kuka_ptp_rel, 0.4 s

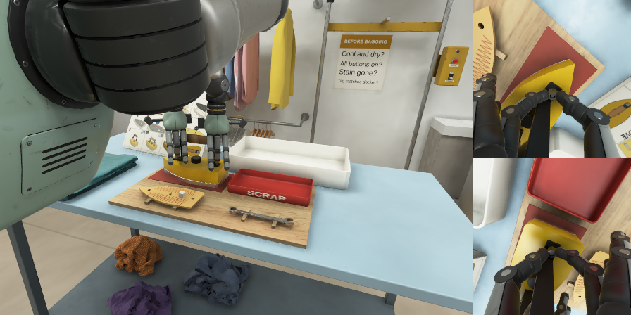R joints 108 9 -127 74 -62 26 -51, 619 -92 97, -1 -1 -100, -89 -45 1, 8, tips 0 -14 144, 23 89 140, 0 12 146, -23 87 141. L joints 100 8 -112 68 -74 16 2, 621 55 96, 1 -1 -100, 85 53 0, 8, tips 0 15 144, 23 -86 142, 0 -12 146, -23 -86 141. Torso joints 707. Base. Camera -168 -405 417, 89 28 -35, 31 -95 3

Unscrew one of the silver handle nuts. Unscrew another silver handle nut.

R: PTP_REL {A1 -1.56, A2 1.02, A3 3.11, A4 -0.35, A5 -2.77, A6 -2.33, A7 12.63}
R: GRIP(9.6)
R: SET_thumb({thumb_x 0.0, thumb_y -8.7, thumb_z 3.1})
R: SET_index({index_x 0.0, index_y 1.3, index_z -0.2})
R: SET_middle({middle_x 0.0, middle_y 13.7, middle_z 5.3})
R: SET_ring({ring_x 0.0, ring_y 3.3, ring_z -2.3})
L: PTP_REL {A1 1.93, A2 -0.62, A3 -3.98, A4 0.99, A5 3.41, A6 2.87, A7 -12.13}
L: GRIP(9.7)
L: SET_thumb({thumb_x 0.0, thumb_y 10.3, thumb_z 3.8})
L: SET_index({index_x 0.0, index_y -2.3, index_z -1.5})
L: SET_middle({middle_x 0.0, middle_y -13.8, middle_z 5.8})
L: SET_ring({ring_x 0.0, ring_y -4.6, ring_z -2.4})
SET_torso({t1 0.9})
